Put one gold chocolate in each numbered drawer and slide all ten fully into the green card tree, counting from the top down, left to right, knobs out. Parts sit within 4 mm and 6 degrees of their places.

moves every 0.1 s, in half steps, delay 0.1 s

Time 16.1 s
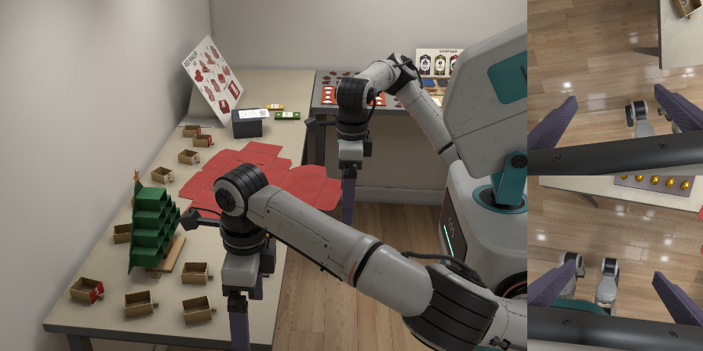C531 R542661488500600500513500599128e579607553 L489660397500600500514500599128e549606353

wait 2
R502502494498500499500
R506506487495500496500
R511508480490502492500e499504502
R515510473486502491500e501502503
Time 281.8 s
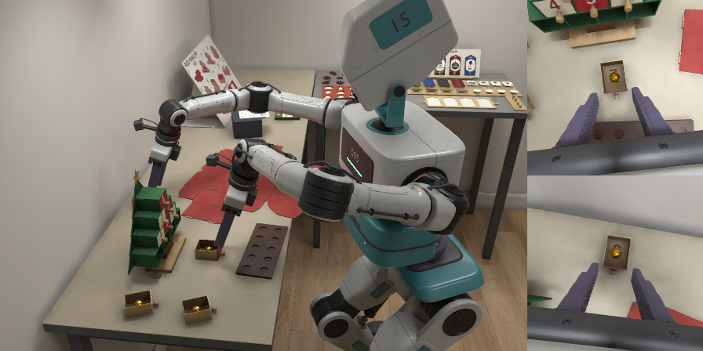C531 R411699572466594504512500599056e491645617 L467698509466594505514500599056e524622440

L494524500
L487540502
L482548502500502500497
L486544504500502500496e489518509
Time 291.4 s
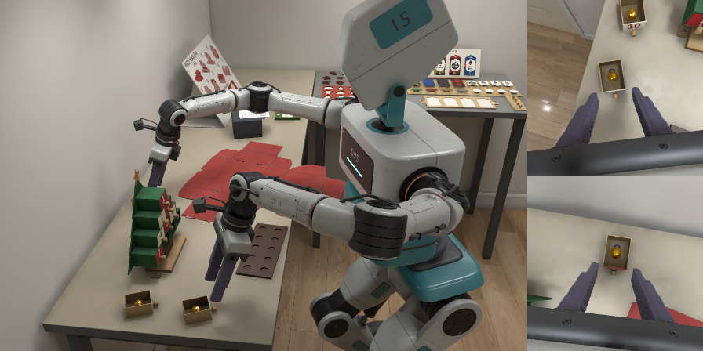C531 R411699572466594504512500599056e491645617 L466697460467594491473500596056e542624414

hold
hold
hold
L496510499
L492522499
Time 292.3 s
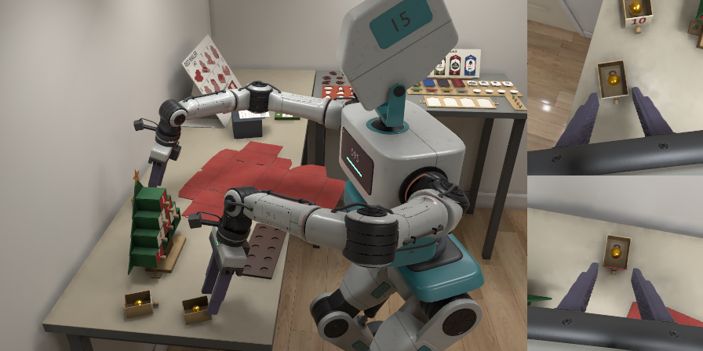C531 R411699572466594504512500599056e491645617 L462706459467594491474500596056e539629415

L494516498
hold
L500502500500500500497
hold
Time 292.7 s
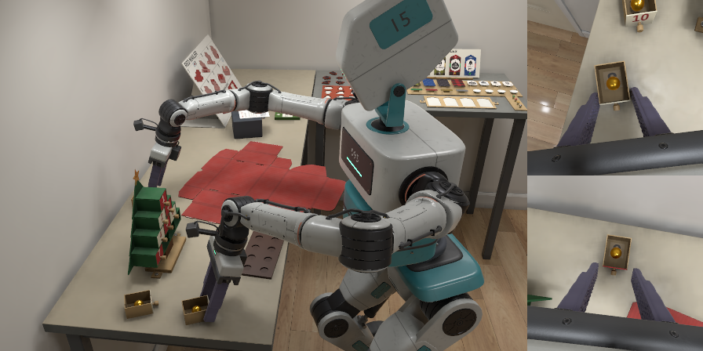C531 R411699572466594504512500599056e491645617 L461711458467594491474500597053e538631415

L500500500500500500497
hold
L500500500500500500497
hold
hold
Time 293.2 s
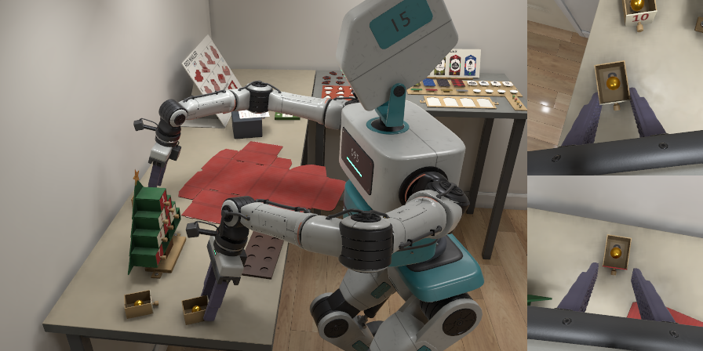C531 R411699572466594504512500599056e491645617 L461711458467594491474500597046e538631415

R500498500 L500498500
R503492499 L500490500
R504486499 L499482502
R504490499 L495478515499504502500e497484509
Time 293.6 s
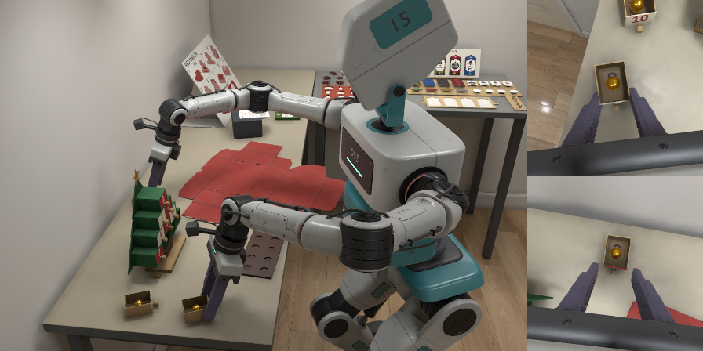C531 R411698572466594504512500599056e492644617 L461709458467594491474500597046e538630415

L491478533499510504500e490482518
R497508501 L485478556499520504500e482488523
R495514503 L480478578500526506500e475492530
R496512501 L481482593501530509500e471494535
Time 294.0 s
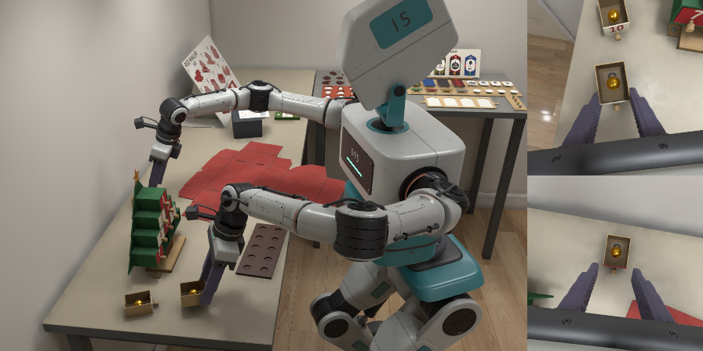C531 R411698572466594504512500599056e492644617 L458704467464593494484500599046e536628418

L483482600501534509500e470496538
L483484602499534508500e469498542
L477486600501532509500e468500546
L472490583502528507500e471504543
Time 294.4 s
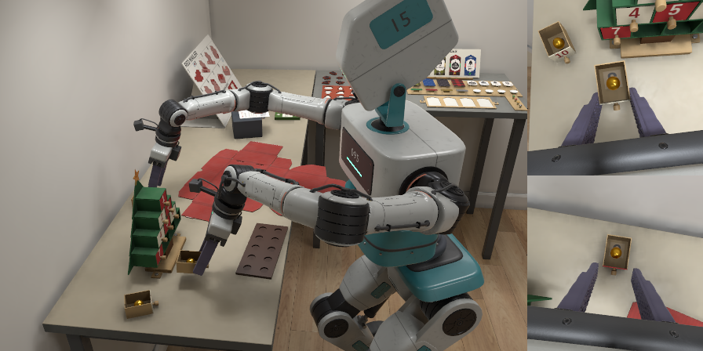C531 R411699572466594504512500599056e491645617 L454701489458591504509500600046e529626427

L470492564500522506500
L473496537501512504500
L477498518501506503500
L486500504
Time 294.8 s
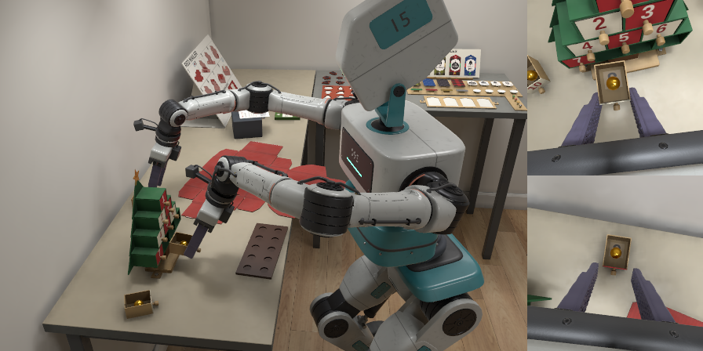C531 R411699572466594504512500599056e491645617 L448699501456589510522500597046e524627435

hold
hold
hold
R500502500 L496498501
R498506499 L492498504
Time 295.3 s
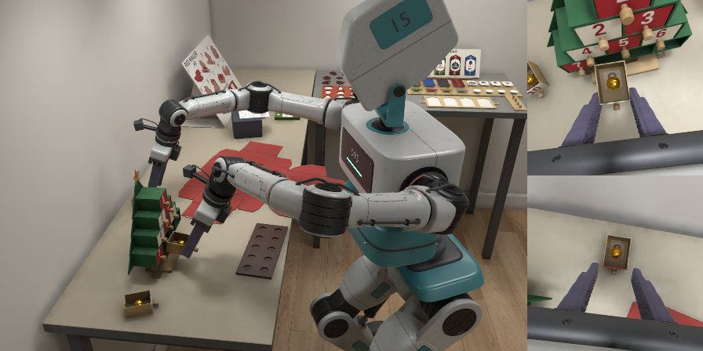C531 R411699572466594504512500599056e491645617 L447700501456589510523500597046e523628436

R496512501 L491502503501500498500
R496518501 L492504499
R493522502 L491506497
R491526501 L490506499
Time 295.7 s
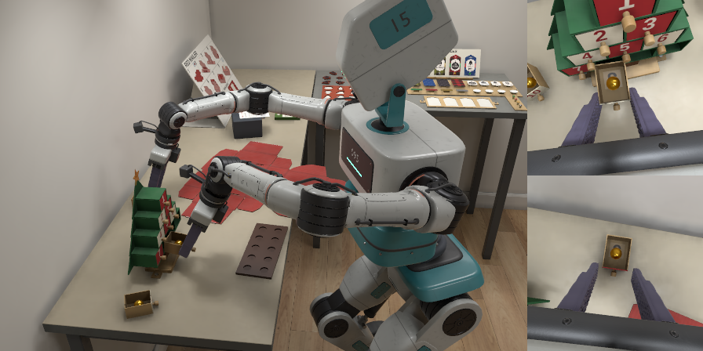C531 R410702572466594504512500599056e491646616 L445700501456589511523500597046e522629437

R491526501 L487500502499496496500
R491526501500502500500 L485494506497492491496
R491522501 L481492506496490488509
R494518500499500502497 L478492508498490489500
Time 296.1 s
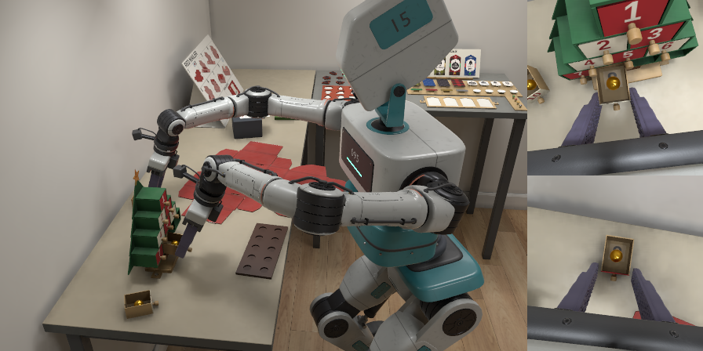C531 R408707572466594504513500599056e491649615 L443700502459591508520500598046e520630441

R496512501499500502496 L477494507499492491500
R497508501500500500500 L477496507500496494500
R498504499500500500497 L484498505
R498502499 L493500502
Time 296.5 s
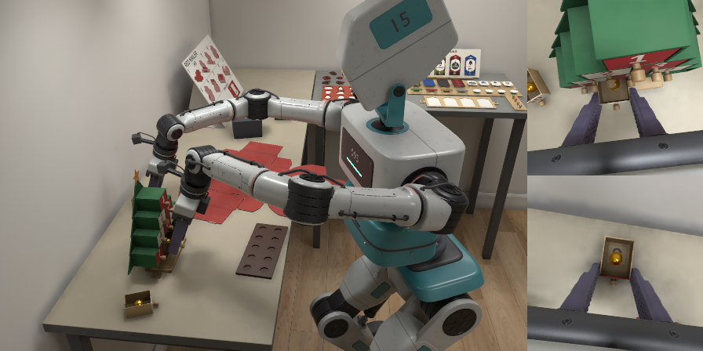C531 R407710573466594504513500599052e490650615 L438699503466594505515500599045e517631450

R500502500500500500497 L496500501
hold
R500500500500500500497
L502498501500500500510
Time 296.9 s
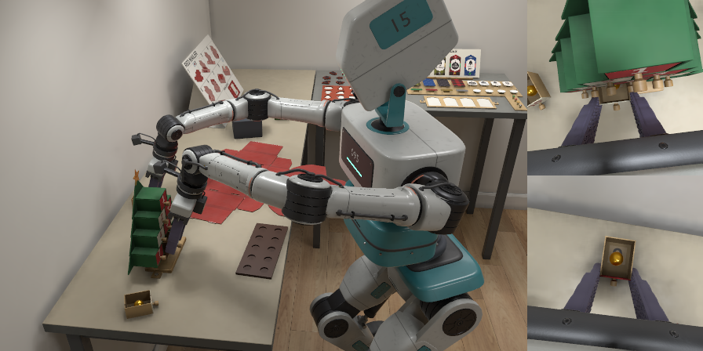C531 R407711573466594504513500599046e490650615 L436699504466594505515500599046e516632451

hold
R500498500500500500496 L503500499
R500494500500500500509 L520500496
R500490500 L541500491e513482468
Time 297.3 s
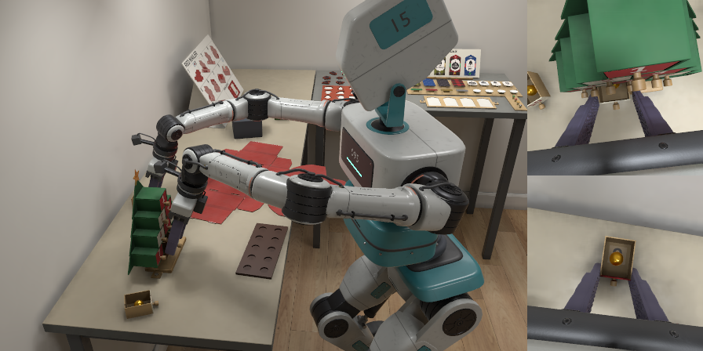C531 R407711573466594504513500599045e490650615 L437698504466594505515500599056e516632451

R503486499 L544500483e520478460
R508486496 L534504475
R517486493e502484507 L518506466
R527486488 L505506461
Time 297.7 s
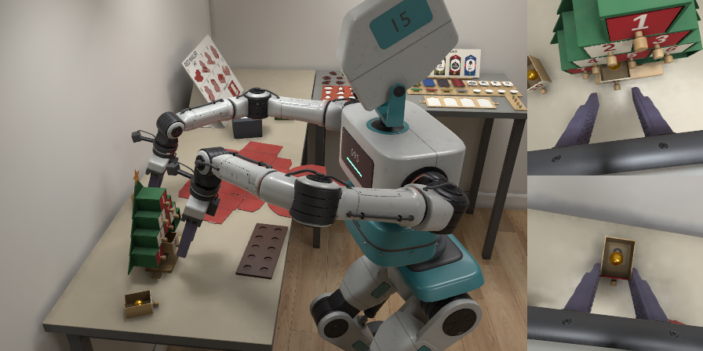C531 R408708572466594504513500599046e491649615 L445699500466594505515500599056e520628443

R540484482 L495504471500498500500
R550486477501502498500 L491504484
R560484474 L487502496
R570482469499502497500 L483500501
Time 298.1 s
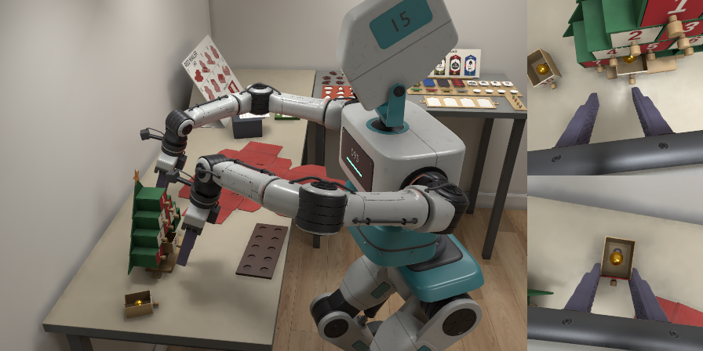C531 R416705568465594505514500599046e492647619 L445700494466594505514500599056e522629439

R580482464499504497500 L478500503
R588482458 L475500504
R592482453501502498500e502484501 L477500505
R591484450501504498500e498484493 L480500504
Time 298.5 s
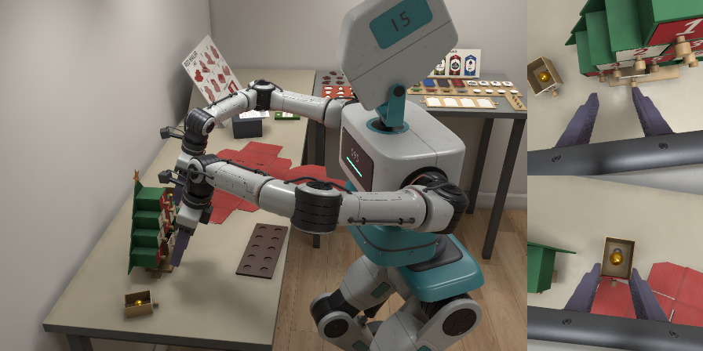C531 R433701561466594505516500599046e494645622 L440700495466594505514500599056e520631442

R582490450e493488483 L487500502
R572498448501502498500e489492475
R562502447 L507494498
R551506443500502500500 L519490494500498500500
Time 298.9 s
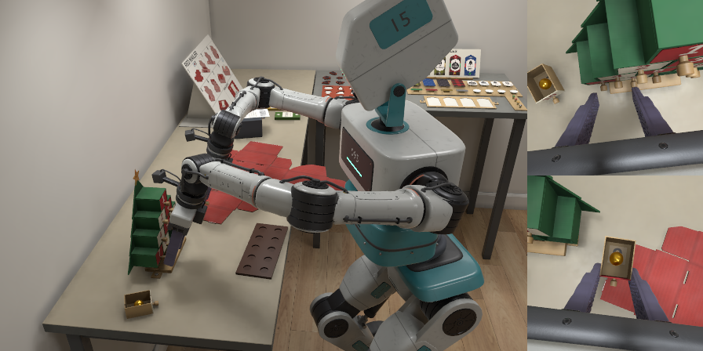C531 R451698550466594506518500598046e493642618 L437700495466594505514500599056e518632444

R535510440498504499500 L524488472500492500500
R521512437 L526490450500484500500
R507508435 L517490425498476499500e527482458
R495502433500502500500 L505490411498470499500e525484464
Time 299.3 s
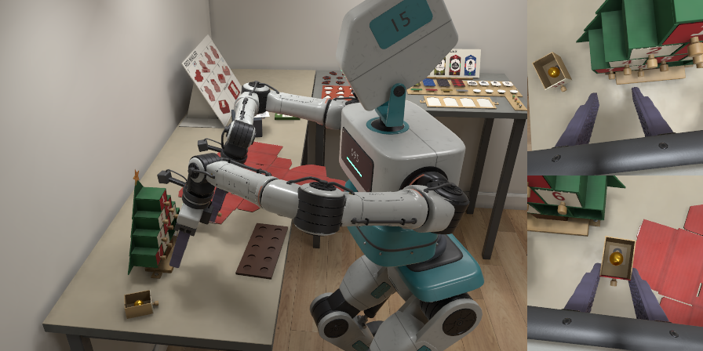C531 R459700537467594507520500598046e489642607 L442698489465594503508500600056e522629438

R483498431 L483490412501468498500e513494479
R473494430500502500500 L464492420501468498500
R470492439 L453500438500472500500
R470492450497502501500 L453508459498480499500
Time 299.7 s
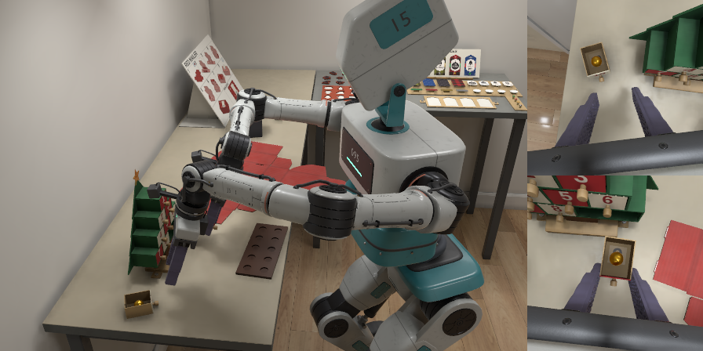C531 R456700522467594508522499598046e486642592 L439695471466594495484500599056e525628433

R472494465 L465516478498490499500
R475496479499500502500 L482520492499496502500
R480498491 L492514497499498502500
R486498497
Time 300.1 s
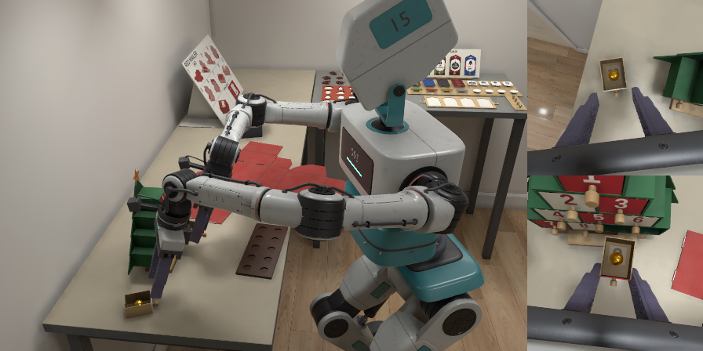C531 R450699514467594508523500597046e486642583 L431698465467594492475500597056e521632438

hold
hold
R500500500
hold
R497500501
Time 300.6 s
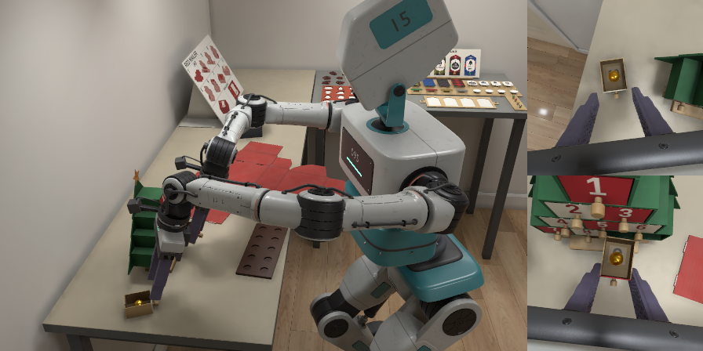C531 R449699514467594508522500597046e486642582 L431699465467594491475500597056e521632438

R495500503
R491500503
R489500501
R490500499e501492492
